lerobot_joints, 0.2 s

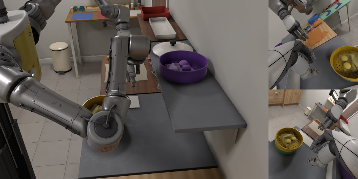R joints 57 36 -41 120 85 -82 -11, 524 2 349, 0 0 -100, -9 100 0, 27, tips 15 29 135, 25 72 135, 7 73 135, -11 43 71. L joints 103 82 -107 131 119 -33 -34, 500 210 347, 0 0 -100, -13 99 0, 27, tips 15 -29 134, 25 -72 135, 6 -72 135, -11 -44 71. Torso joints 859. Base. Camera 464 -963 919, 6 84 -54, 100 -9 -3
{"right_j1.pos": 57.0, "right_j2.pos": 35.8, "right_j3.pos": -40.9, "right_j4.pos": 119.6, "right_j5.pos": 85.1, "right_j6.pos": -82.0, "right_j7.pos": -11.5, "right_grip.pos": 26, "right_thumb_x.pos": 15.0, "right_thumb_y.pos": 29.4, "right_thumb_z.pos": 134.5, "right_index_x.pos": 25.4, "right_index_y.pos": 72.5, "right_index_z.pos": 135.2, "right_middle_x.pos": 6.7, "right_middle_y.pos": 72.5, "right_middle_z.pos": 135.4, "right_ring_x.pos": -10.7, "right_ring_y.pos": 43.5, "right_ring_z.pos": 70.8, "left_j1.pos": 102.5, "left_j2.pos": 81.8, "left_j3.pos": -107.3, "left_j4.pos": 130.6, "left_j5.pos": 119.3, "left_j6.pos": -32.6, "left_j7.pos": -34.0, "left_grip.pos": 26, "left_thumb_x.pos": 15.0, "left_thumb_y.pos": -29.1, "left_thumb_z.pos": 134.2, "left_index_x.pos": 25.2, "left_index_y.pos": -72.2, "left_index_z.pos": 135.0, "left_middle_x.pos": 6.4, "left_middle_y.pos": -72.0, "left_middle_z.pos": 135.0, "left_ring_x.pos": -10.8, "left_ring_y.pos": -43.5, "left_ring_z.pos": 70.8, "t1.pos": 859.2, "forward.pos": 0.0, "left.pos": 0.0, "turn_left.pos": 0.0}

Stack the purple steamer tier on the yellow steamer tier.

{"right_j1.pos": 61.1, "right_j2.pos": 36.5, "right_j3.pos": -38.2, "right_j4.pos": 115.6, "right_j5.pos": 89.8, "right_j6.pos": -84.2, "right_j7.pos": -12.9, "right_grip.pos": 26, "right_thumb_x.pos": 15.2, "right_thumb_y.pos": 29.2, "right_thumb_z.pos": 134.6, "right_index_x.pos": 25.4, "right_index_y.pos": 72.6, "right_index_z.pos": 135.2, "right_middle_x.pos": 6.7, "right_middle_y.pos": 72.6, "right_middle_z.pos": 135.4, "right_ring_x.pos": -10.8, "right_ring_y.pos": 43.9, "right_ring_z.pos": 70.5, "left_j1.pos": 104.9, "left_j2.pos": 80.6, "left_j3.pos": -103.2, "left_j4.pos": 126.3, "left_j5.pos": 125.1, "left_j6.pos": -37.8, "left_j7.pos": -35.0, "left_grip.pos": 25, "left_thumb_x.pos": 15.2, "left_thumb_y.pos": -29.0, "left_thumb_z.pos": 134.2, "left_index_x.pos": 25.2, "left_index_y.pos": -72.2, "left_index_z.pos": 134.9, "left_middle_x.pos": 6.4, "left_middle_y.pos": -72.0, "left_middle_z.pos": 134.9, "left_ring_x.pos": -10.9, "left_ring_y.pos": -43.8, "left_ring_z.pos": 70.6, "t1.pos": 859.3, "forward.pos": 0.2, "left.pos": -0.1, "turn_left.pos": 0.0}
